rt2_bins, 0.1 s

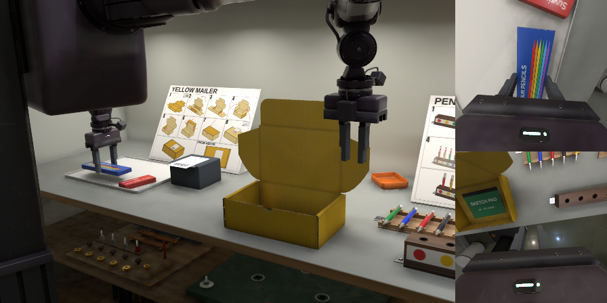R 499 -236 1012, 0 0 -100, 26 -97 0, 24. L 301 639 844, 0 0 -100, -94 -33 0, 57. Base. Camera -215 -847 1264, 54 80 -25, 82 -57 -5

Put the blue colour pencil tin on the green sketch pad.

0 128 128 128 128 128 128 199 129 117 139 128 128 128 145 128 128 128
